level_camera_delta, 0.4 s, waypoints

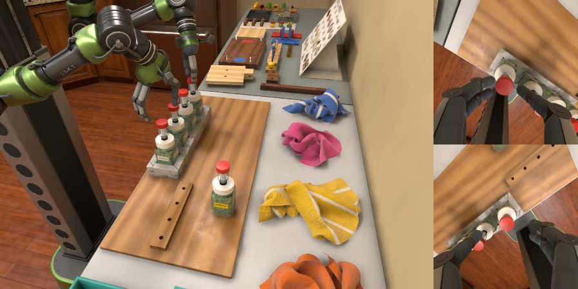R -166 423 690, 0 100 0, -72 0 -69, 79, tips 0 -49 146, 12 47 147, -12 48 146. L -99 455 949, 0 100 2, 24 1 -97, 37, tips 0 27 145, 12 -26 146, -12 -28 146. Base. Camera 650, -2 63 78, 100 3 0

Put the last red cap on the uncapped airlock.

R480495424500500500501t500500500i500500500m500500500 L513453552499491500540t500522500i500479500m500481500 B500500500
